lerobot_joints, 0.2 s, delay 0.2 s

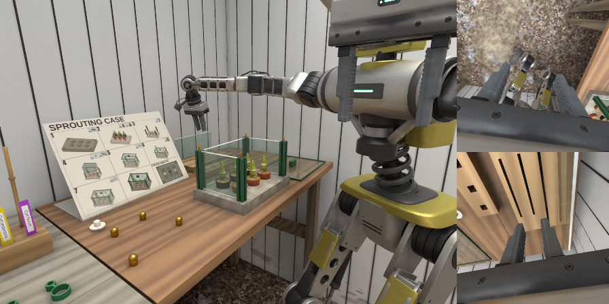R joints 128 83 -128 59 -100 101 -58, 298 -687 975, -25 -15 -96, 52 -85 0, 24. L joints 123 59 -90 114 -62 108 -94, 347 243 1125, 0 0 -100, 45 -89 0, 64. Torso joints 387. Base. Camera 607 446 1156, -35 -90 -25, -93 37 -2
{"right_j1.pos": 128.3, "right_j2.pos": 83.0, "right_j3.pos": -128.4, "right_j4.pos": 59.4, "right_j5.pos": -100.5, "right_j6.pos": 101.3, "right_j7.pos": -58.1, "right_grip.pos": 21, "left_j1.pos": 122.6, "left_j2.pos": 58.9, "left_j3.pos": -89.7, "left_j4.pos": 113.6, "left_j5.pos": -62.3, "left_j6.pos": 108.5, "left_j7.pos": -94.0, "left_grip.pos": 59, "t1.pos": 387.3, "forward.pos": 0.0, "left.pos": 0.0, "turn_left.pos": 0.0}

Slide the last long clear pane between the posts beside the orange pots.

{"right_j1.pos": 129.6, "right_j2.pos": 85.2, "right_j3.pos": -127.5, "right_j4.pos": 60.3, "right_j5.pos": -102.8, "right_j6.pos": 102.5, "right_j7.pos": -58.5, "right_grip.pos": 21, "left_j1.pos": 122.3, "left_j2.pos": 58.1, "left_j3.pos": -89.6, "left_j4.pos": 113.1, "left_j5.pos": -62.5, "left_j6.pos": 108.2, "left_j7.pos": -94.1, "left_grip.pos": 59, "t1.pos": 387.3, "forward.pos": -0.2, "left.pos": 0.0, "turn_left.pos": 0.2}
